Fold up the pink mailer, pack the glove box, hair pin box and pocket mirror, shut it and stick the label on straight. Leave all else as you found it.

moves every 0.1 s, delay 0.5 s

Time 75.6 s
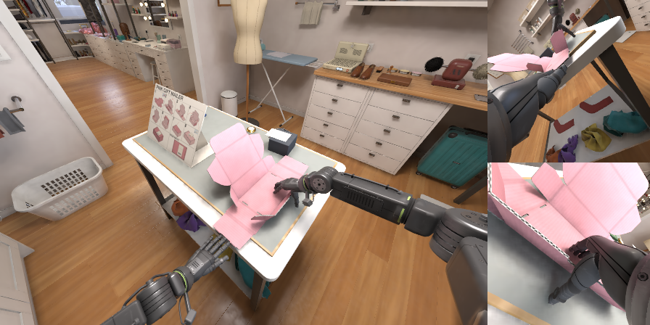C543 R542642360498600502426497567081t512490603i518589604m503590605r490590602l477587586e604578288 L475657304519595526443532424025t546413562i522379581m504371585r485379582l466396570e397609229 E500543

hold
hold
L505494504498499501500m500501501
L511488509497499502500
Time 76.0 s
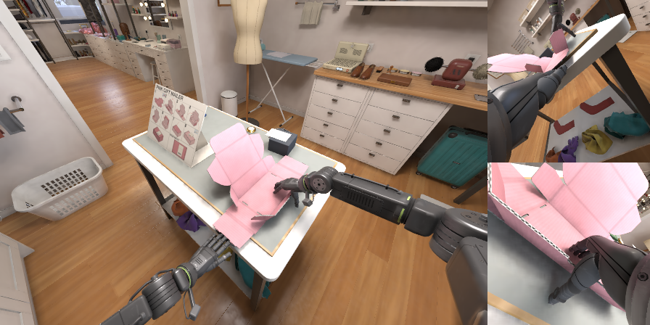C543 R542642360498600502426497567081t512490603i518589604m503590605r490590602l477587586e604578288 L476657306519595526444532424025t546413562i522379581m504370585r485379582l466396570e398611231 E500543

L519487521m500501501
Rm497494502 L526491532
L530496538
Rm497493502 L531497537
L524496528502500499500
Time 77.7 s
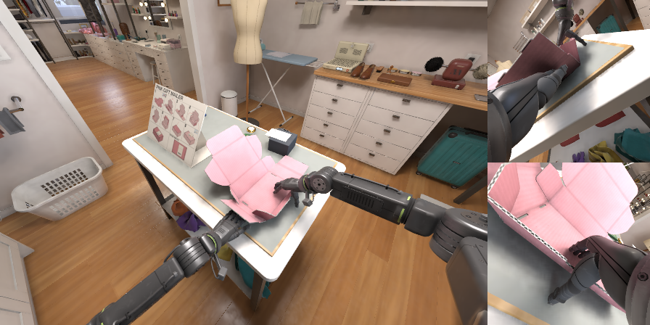C543 R542642360498600502426497567081t513489603i518589604m503590605r490590602l477587586e604578288 L492647325520594527445534424023t546413562i522379581m503375590r485379582l466396570e413620249 E500543

Rt500502500
Rt500502500m497492502 L501500501m501494490
Rt500503500 Lm501494490
Rt500503501 Lm501494490
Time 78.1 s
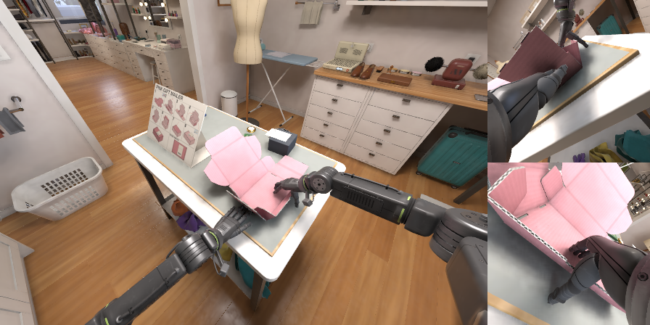C543 R542642360498600502426497567081t513490603i518589604m503590605r490590602l477587586e604578288 L493645325520594527445533424024t546413562i523379581m503373589r485379582l466396570e413620250 E500543

Lm501494490
R503509500496501497500t500505503i500498501m498493502r500498500l500498501 Lm501494489
R502508501495501496500t500505502i500493501m499490501r500493500l500494503 L502499502
R500507502494501495500t500503501i500488501m500487501r500488500l500490505 L502498503m500496492
R499507504493501493500t499500500i500487500r500488500l500492503 L503498505m500495492
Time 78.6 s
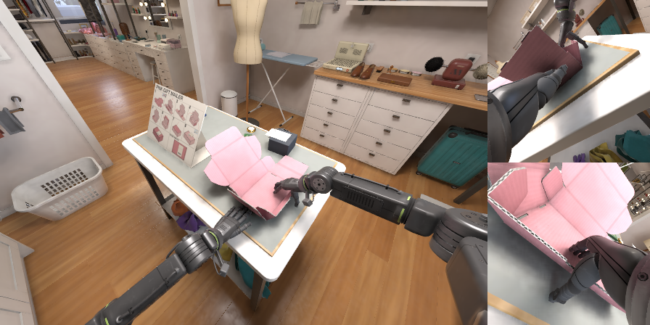C543 R542642360498600502426497567081t513493603i518589604m503590605r490590602l477587586e604578288 L493645325520594527445534424024t546413562i523379581m504373588r485379582l466396570e413620250 E500543

R499506504493501493500i500489500m500486501r500489500 L503498505
R499507503493501493500i500493500m499486501r500495500l500497501 L504497505m500495493
R499507503493500493500i500494500m499486501r500497500 L504497505m500495494
R499507502493500493500t500509502i499495501m499496502r500501500l500501500 L504498505
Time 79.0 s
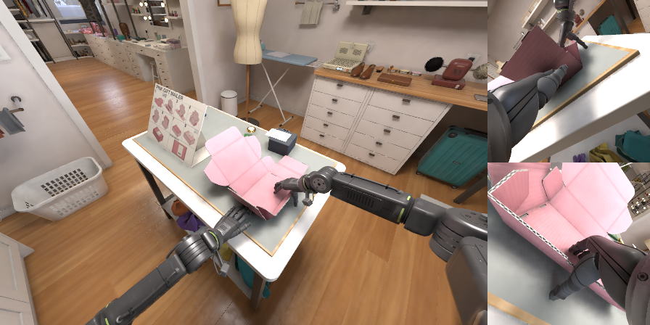C543 R542642360499600501426499568079t513496605i518584605m504590604r490585602l477581589e603578289 L493645326520594527445534424024t546413562i523379581m504372584r485379582l466396570e413620250 E500543

R500507502493500493500 L504498504m500496496
R500507502493501493500t500509501i499496501m499498502r499500500l500501500 L504499504
R499508503493501493500m499498501r500499500l500499500 L504498504m499497497
R499508503493501492500 L504499504m500497498
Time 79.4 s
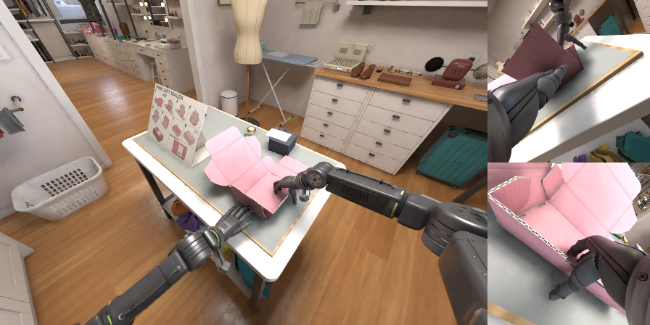C543 R541641361504600496427505568074t513494604i518576605m504584604r490573602l477574592e600577292 L494645327520594527445534424025t546413562i523379581m504371582r485379582l466396570e415620251 E500543

R499509503493500492500t500502500i500497500m499499501r500498500l500498500 L503499504
R500509502t500503500i500498500m499499501r500497500l500498500 L503499504
R501510502t500505499i500497499m499499501r500497500l500498500 L503499504
Rt500506499i499497500m499499501r500497500l500498500 L503492504501501500500m500498498
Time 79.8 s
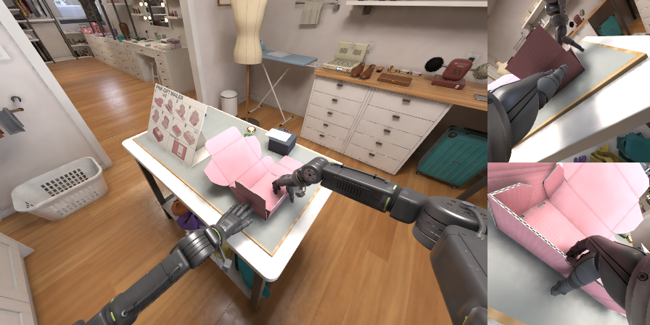C543 R540641362509599492427512567061t513503606i518572606m504581604r489574602l477575592e597576295 L495644328520594527445534424025t546413562i523379581m504370581r485379582l466396570e415621253 E500543

R503509500497501497500t500507499i499496500m499498501r500497500l500497500 L502483504501501499500
R503509499t500508499i499494500m499497502r500495500l500495500 L502474505503502498500m499498499
Rt500509499i500492500m499495502r500493500l500494500 L502470506504503497500m500498499
Rt500508499m499494501r500494500l500494500 L503470506505503497500
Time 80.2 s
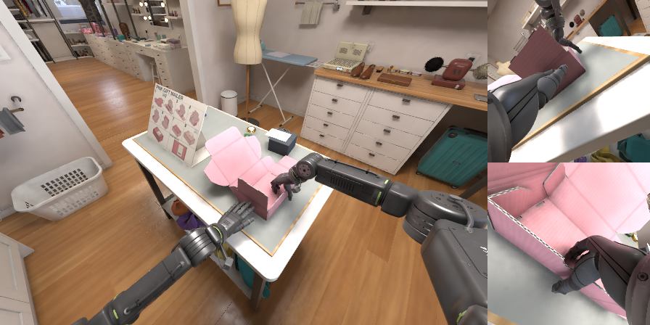C543 R538641363514598488428518566054t513505606i518567605m504576604r489571602l477572592e594576298 L496644329520594527445534424026t546413562i523379581m504369582r485379582l466396570e416621254 E500543

Ri500495500 L505473506504502497500m500499499
L504481505503501498500m500498498
Rt499501500i500501500m500497502 L503489503
Rt499498500m500499502 L501496501501500499500m500500499
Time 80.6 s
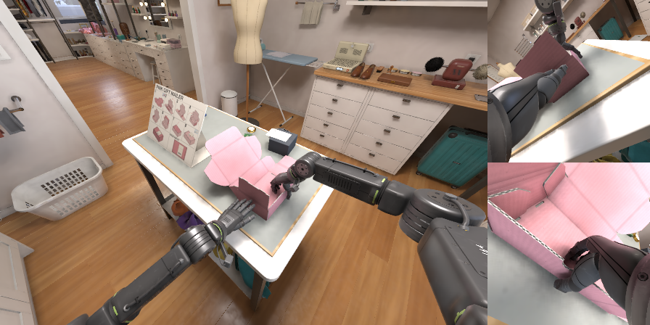C543 R538641364514598487428519567043t514512604i518564605m504573603r489566602l477568592e594576298 L496638330522593529444536425024t546413562i523379581m503372587r485379582l466396570e415620256 E500543

Rt499496500i500503500
Ri500503500m500500502 Lm500499498
Rt499497501i500504501 Lm500498498
Rt499498501
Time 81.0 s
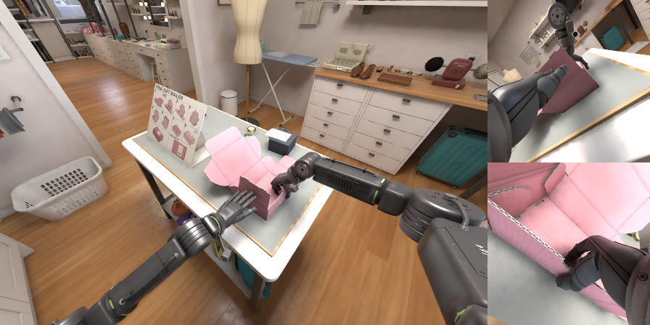C543 R538641363515598487428520567034t514516604i518557605m503570603r490562602l477563592e593576298 L497630331525591533444541428025t546413562i522379581m503371586r485379582l466396570e415619258 E500543

hold
Rt500499500 L501500500m500499499
Lm500499498
Rm500501502
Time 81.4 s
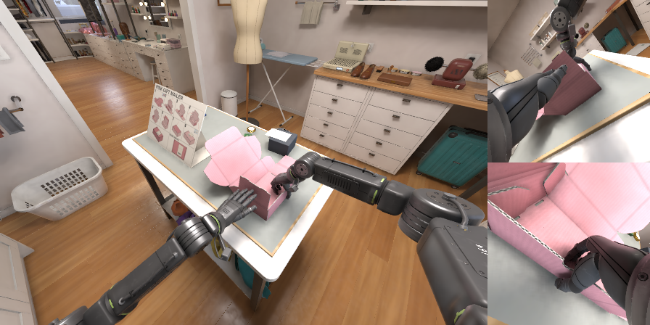C543 R538641363515598487428520567040t513511604i518558604m504569603r490562602l477563592e593575298 L497630331526591533444542428025t546413562i522379581m504370585r485379582l466396570e415619257 E500543

Lm501500500
Lm501500500
Lm500499499
Lm500500499
Lt502501500i500501501m500501500
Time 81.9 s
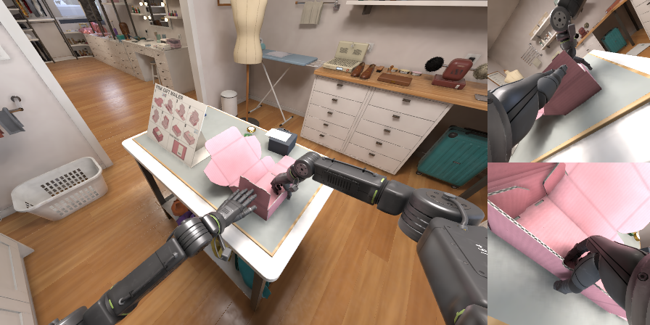C543 R538641363515598487428520567043t513508604i518558605m504569603r490562602l477563592e593575298 L497630331526591533444542428026t546413562i522379581m504369584r485379582l466396570e415619257 E500543

L501500500t514512507i499506507m500504505r501501501
Lt519535522i497515514m500514512r502507507l501502502
Lt505559536i496522518m500527518r503516514l504506507
Lt471574535i497521514m500533515r503520515l507511511
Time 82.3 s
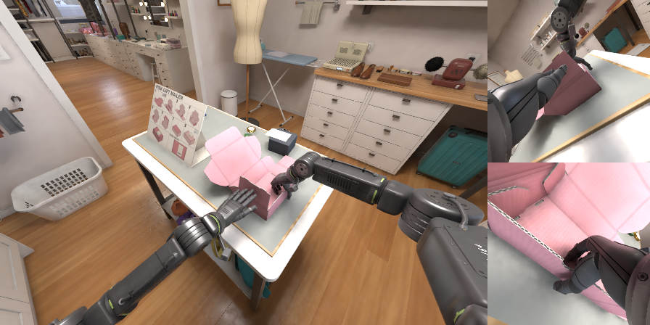C543 R538641364515598487428520567043t513508604i518558605m504569603r490562602l477563592e593575298 L497630331526591533445542428025t546413562i522379581m504370584r485379582l466396570e415619257 E500543

Lt451565521i498518509m500521508r503521513l508513512
Lt462540506m500514503r502515507l505508507
Lt481521497r501512504
Lt491508498r500506501l501503502
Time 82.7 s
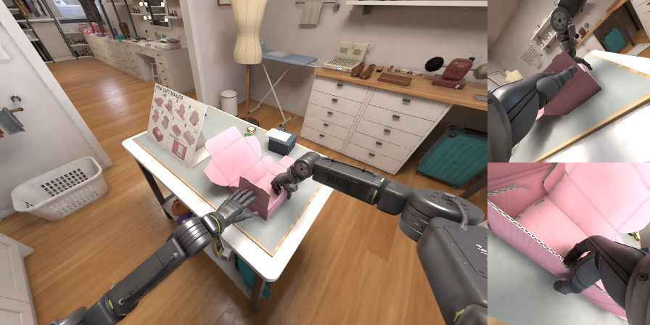C543 R538641364515598487428520567043t513508604i518558605m504569603r490562602l477563592e593575298 L497630331526591533444542428042t564444583i520393595m504385597r487386589l468398573e415619257 E500543

L501499500t494498500i499500500m500503500r500503500l501503502
L504490506503502498500t496489501i500505500m500507500r500506500l501505503
L508479513506505495500t498485501i500510500m500512500r500511500l501508504
L511475518507506495500t499488500m500512500r500512500l501510504
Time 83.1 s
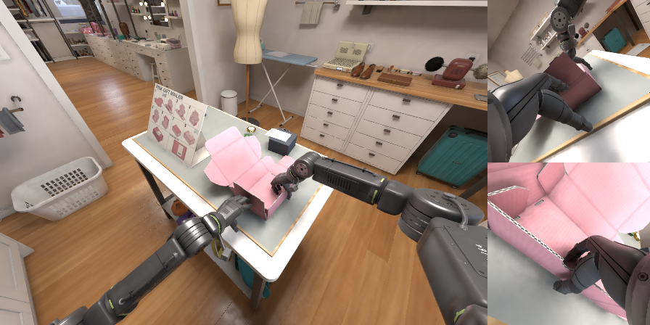C543 R538641363515598487428520567043t513508604i518558605m504569603r490562602l477563592e593575298 L497630331526591533444542428080t519507604i518414605m504410605r490408602l475410584e415619257 E500543

L513479518505504496500t500496500m500505500r500511500
L513487516t500497500m500505500r500505500l500503501
L513493514i500503500r500503500l500502500
L511497513t500492500i500502500m500501500
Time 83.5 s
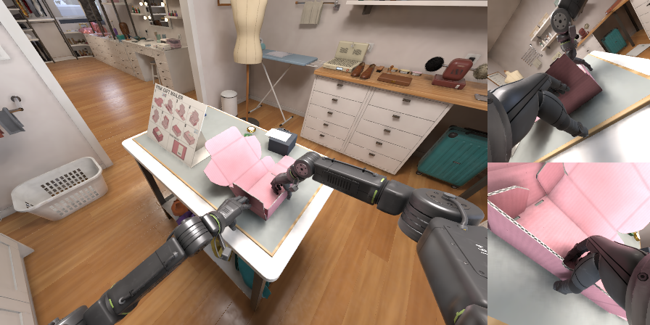C543 R538641364515598487428520567043t513508604i518558605m504569603r490562602l477563592e593575298 L498627333528589535444545430067t513500605i517421607m504419605r490417602l476418589e415619259 E500543

L510499511t501481498i500508500m500502500l500501500
L511501512t500501500i500501500m500499500
L513503514
L514504516m499497500
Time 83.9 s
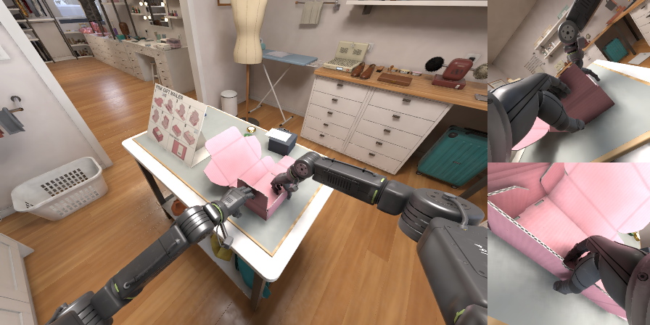C543 R538641363515598487428520567043t513508604i518558605m504569603r490562602l477563592e593575298 L502622338533587538443550434054t513493605i517426606m504429605r490427602l477425591e417618265 E500543

L514506516
L513507515
L511507513i501494500
L508506509i501493500
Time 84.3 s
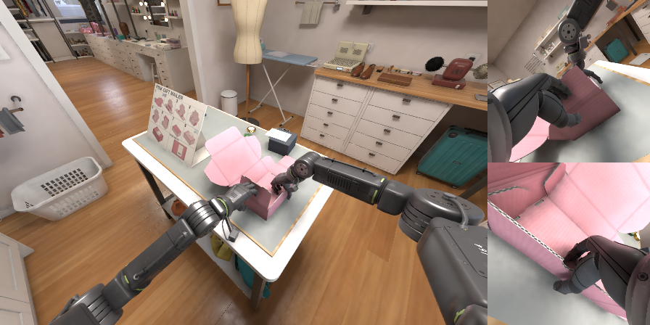C543 R538641363515598487428520567043t513508604i518558605m504569603r490562602l477563592e593575298 L505622342533587538443550435045t513488605i517431606m504430605r490428602l477426591e421618268 E500543

Lm501499501
Li500495500
Li500498500m501498501
Li500502500
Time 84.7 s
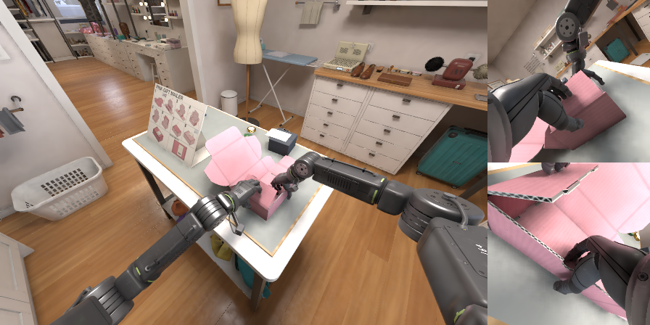C543 R538641364515598487428520567043t513508604i518558605m504569603r490562602l477563592e593575298 L509623347533587538443550435050t513492605i517432606m503429605r490428602l477426591e425618271 E500543

Li500503500
R503500498500500501500t500504500i500503500m500500502 L502501500m500497501
R504479498505501506500t500508500i500501500m500499502
R504461496510502512500 Lm500496501
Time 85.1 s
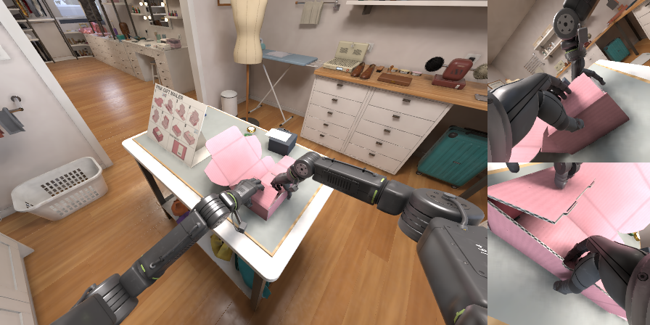C543 R538641364515598487428520567043t513508604i518558605m504569603r490562602l477563592e593575298 L510624348533586538444550435052t513493605i518426606m503430605r490428602l477426591e426618272 E500543

R502450493515503516500t499501500i500506501m500497501r500505500l500505500
R501454487517503517500 Lm500495501
R500467484516503516500
R500481488511502511500
Re510497490
hold
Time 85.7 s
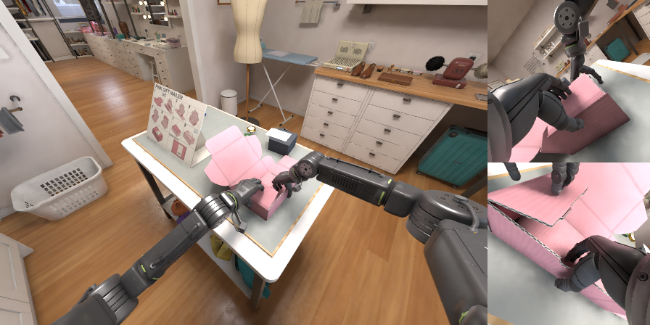C543 R538634362508599493428510569037t513514604i518560605m504569605r489562602l477563592e600573292 L510624347533587538443550434051t513493605i518428606m503430605r490428602l477426591e426618271 E500543

hold
R499499498500500501500 Lm500499500
hold
hold
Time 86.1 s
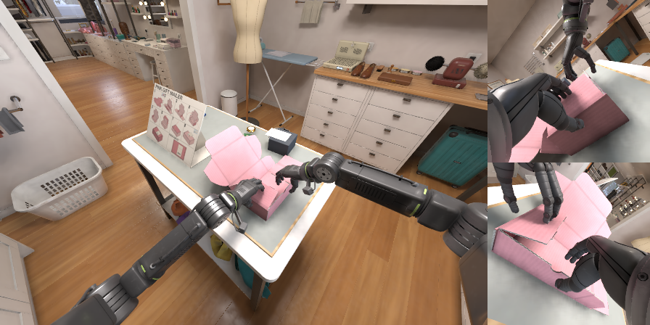C543 R538624360493599509430488571041t513512604i518566606m504567605r489566602l477568592e608573285 L510624347533587538443550435053t513493605i518428606m503427606r490428602l477426591e425618271 E500543

Lm501500500
R499497497502500501500 L499499499m500501500
R498493493505501504500 L499499498
R498490487509502509500
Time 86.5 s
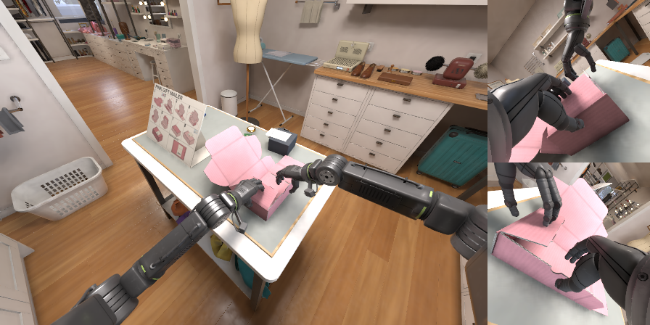C543 R538624359491599510431487571041t512512604i518566606m504567605r489566602l477568592e608572284 L510624347533587538443550435053t513493605i518428606m504427605r490428602l477426591e426618271 E500543

R498488481513502513500 L499499498
R498489477516503516500
R496491475518502517500 Lm500502500
R494494474518502518500
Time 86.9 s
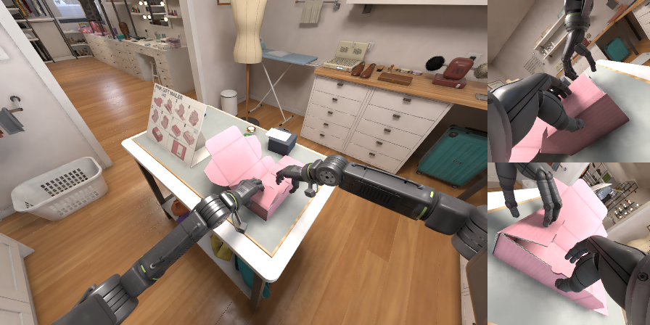C543 R538624359490599511431485571041t512512604i518566606m504567605r489567602l477568592e609572283 L510624347533587538443550435053t513493605i518428606m504427605r490428602l477426591e425618271 E500543

R491497473519501518500
R488500472519500518500 Lm500503500
R486504471519500518500
R485507471519500518500
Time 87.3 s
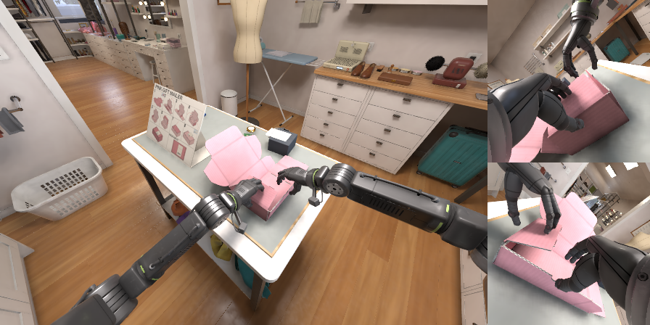C543 R537620354478594525436467569041t512512604i518566606m504567605r489567602l477568592e615575274 L510624347533587538443550435053t513493605i518428606m503427605r490428602l477426591e425618271 E500543

R486509472519500518500
R487511478516501515500
R487512489
R487512499
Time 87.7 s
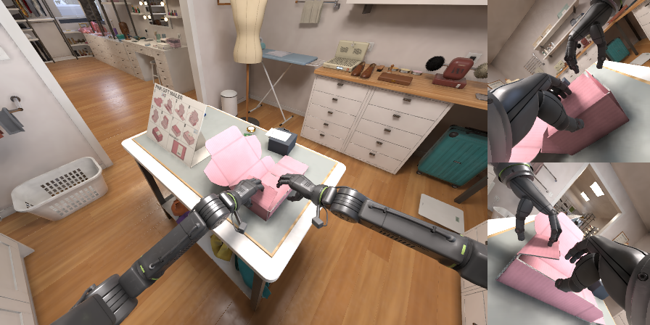C543 R533619346461581544446442560041t512512604i518566606m504567605r489567602l477568592e615587260 L510623347533587538443550435052t513493605i518428606m503427605r490428602l477426591e425618271 E500543

R486509506 Lm500503501
R489506506501500500500
R493503504
Lm500502500
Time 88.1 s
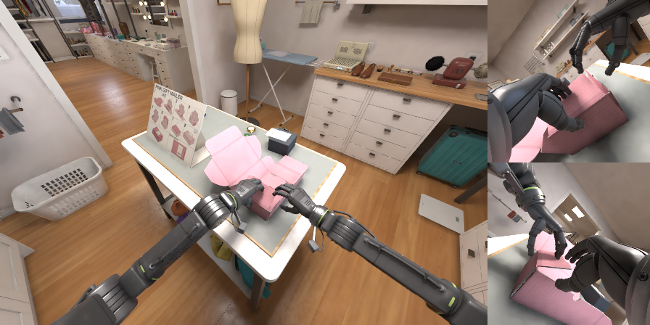C543 R528620339448563557458422547041t512512604i518566606m504567605r489567602l477568592e607603246 L510624347533587538443550435052t513493605i518428606m503428605r490428602l477426591e425618271 E500543

hold
hold
Rt501501500 L488493484
L475486470500499500500
